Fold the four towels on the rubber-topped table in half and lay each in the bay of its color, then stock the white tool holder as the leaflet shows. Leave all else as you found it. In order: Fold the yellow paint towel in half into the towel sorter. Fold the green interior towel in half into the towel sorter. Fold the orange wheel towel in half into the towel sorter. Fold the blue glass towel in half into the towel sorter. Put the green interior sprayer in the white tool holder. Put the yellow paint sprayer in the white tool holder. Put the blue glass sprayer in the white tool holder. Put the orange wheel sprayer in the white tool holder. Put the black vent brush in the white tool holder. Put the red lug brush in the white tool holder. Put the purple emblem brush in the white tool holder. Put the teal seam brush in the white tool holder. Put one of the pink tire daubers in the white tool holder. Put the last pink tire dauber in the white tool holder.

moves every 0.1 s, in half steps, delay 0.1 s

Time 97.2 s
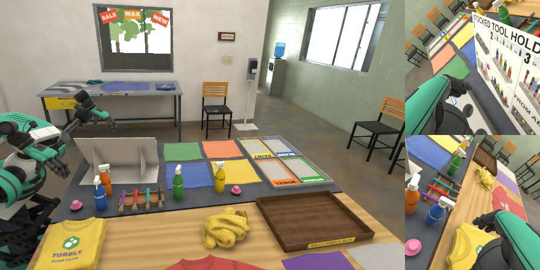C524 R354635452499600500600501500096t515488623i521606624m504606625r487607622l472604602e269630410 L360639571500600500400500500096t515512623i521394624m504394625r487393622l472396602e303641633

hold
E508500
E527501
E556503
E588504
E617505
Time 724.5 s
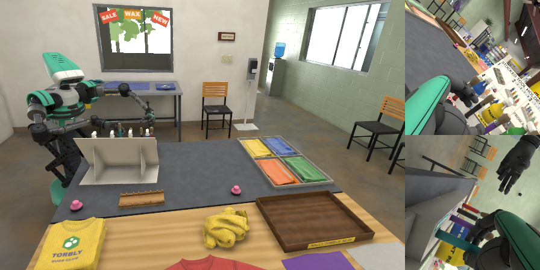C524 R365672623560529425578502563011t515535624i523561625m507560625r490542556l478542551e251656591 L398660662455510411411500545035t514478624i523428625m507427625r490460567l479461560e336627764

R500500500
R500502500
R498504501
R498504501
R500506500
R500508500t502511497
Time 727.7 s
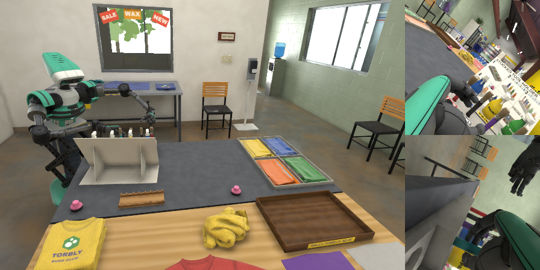C524 R365681623560529425578502563020t515530624i524566625m507565625r490542557l478542552e250660593 L397660666451515414414510551035t514478624i523428625m507427625r490460567l479461560e336628764

R496496505r500498506l501498505 L494498523502510483500
R494494510l500500503 L493498524501510481500
R491494514r500500504l500500503 L493498524501510481500e498510513
R486490521r500500502 L494496526502512478500e498512510
R482488526r500500502l501500501 L493498529503512476500
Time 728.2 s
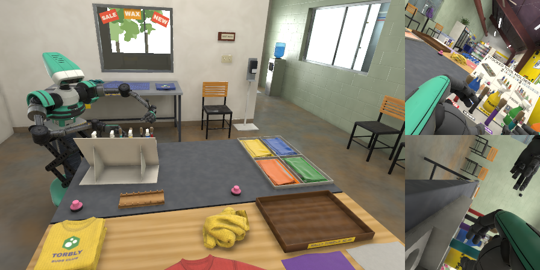C524 R363679625560529425578502563029t515525624i524569625m507568625r490541564l478540557e250660593 L396660672447525419422523558035t514478624i523428625m507427625r490460567l479461560e336628767

R479488529r500500502l501500501 L493494529501514477500
R478488530 L491496530501514477500
R477486528r500500501l500499501e507496501 L491498530503514476500
R476484527 L492496532504514473500
R476482519 L490496532504514473500
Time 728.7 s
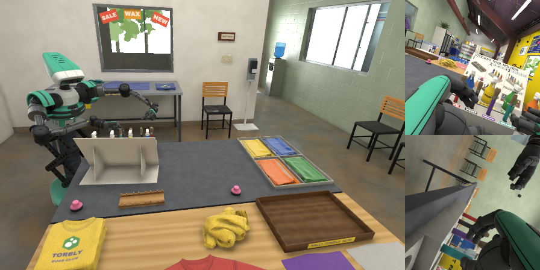C524 R358676633560529425578502563029t515524624i524569625m507568625r490540566l479539559e251660593 L394660681445539426437539568035t514478624i523428625m507427625r490460567l479461560e336629768

R477482512m499501500 L490494532502514474500
R480480504 L490496532502516474500
R479478500501498502500t500499500i500501500m500502500 L490496532504516473500
R478474496505496504500m500501500 L490498532504516473500
R476472493506496506500i500502500m500501500 L488498533501516472500
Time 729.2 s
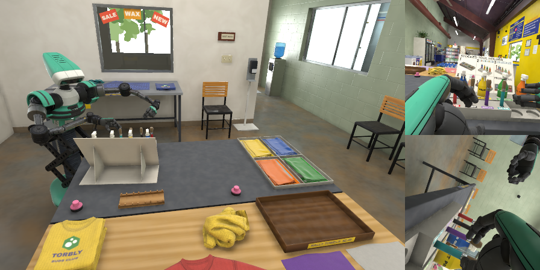C524 R352671635561530426577502564030t515524624i524569625m506570625r490540566l478539559e250659592 L392659690448555435459551576035t514478624i523428625m507427625r490460567l479461560e335628770

R476468490507496510500t500499500 L488496533501514472500
R476464490510494510500t500498500m500501500 L488496533504514473500
R476464490510492510500 L490496532504514473500
R477464487510492510500i500501500m500501500 L490496532502514474500
R479464486511492512500m500501500 L489496531503514476500
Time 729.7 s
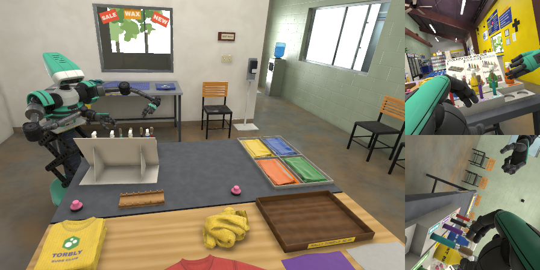C524 R346662633562541433573503569034t515522624i524571625m506571625r490540566l478539559e245653587 L390660700456568442483557580035t514478624i523428625m507427625r490460567l479461560e334626774

R479464486511492512500t500499500i500501500m500501500 L489498531503514476500
R481466485511492512500i500501500m500501500 L489498531503514476500
R484466486511492512500t500498500i500501500m500501500 L490498528504514478500
R485468485510494510500m500501500 L491496525502512478500
R487470484507494510500i500501500m500501500e481472490 L491498525502512478500
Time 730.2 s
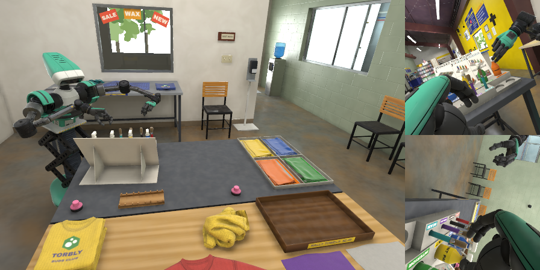C524 R340653630562554443567503574037t515521624i524573625m506573625r490540566l478539559e238645582 L388659708465578448507557582035t514478624i523428625m507427625r490460567l479461560e333623777

R489474483507494510500m500501500e481474490 L491498525501512481500
R491474480507496510500t500499500i500501500m500501500 L492498523502510483500
R493476474506496508500i500501500m500501500 L492500520503508485500
R493474470508494507500t500499500i500501500m500501500 L493498517501508486500
R493474465509494509500i500501500m500501500 L493498517501508488500
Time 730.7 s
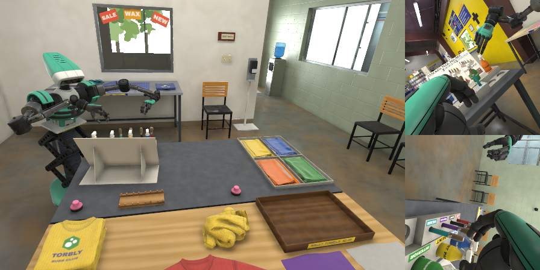C524 R338647625560563450563502578039t515520624i524574625m506574625r490540566l478539559e233639580 L386659714475584452524554581035t514478624i523428625m507427625r490460567l479461560e331622782

R493474465507494510500t500499500i500501500m500501500 L494498514501506488500
R495476464506496508500m500501500 L497498511502506490500
R495476464506496506500t500498500i500501500m500501500 L498498508501504493500
R496478463506496506500 L497498506502502495500
R496480466506496506500i500501500m500501500 L497500504501502497500
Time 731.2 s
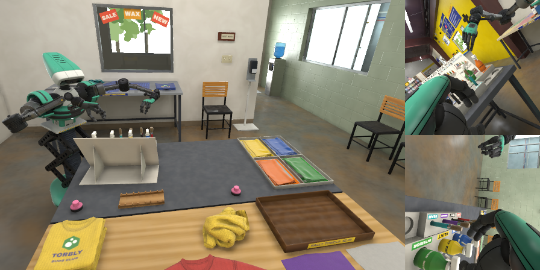C524 R336640615557570457559501581042t515518624i524575625m506576625r490540566l478539559e228636579 L386659718480586453532551580035t514478624i523428625m507427625r490460567l479461560e329621784

R497486472506496506500i500501500 L499500503
R498488476505498504500t500499500i500502500m500501500
R498492483502498504500i500501500m500501500
R497494490
R500496496501500502500
